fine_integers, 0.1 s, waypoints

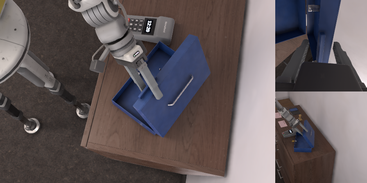R 574 -87 200, 56 -44 -70, 64 -31 71, 50. Camera 585 -287 902, -6 26 -96, 98 20 0
57449,-8745,20018,20484,11968,3651,5000

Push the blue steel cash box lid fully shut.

53596,-7589,17422,20284,11838,3763,5000
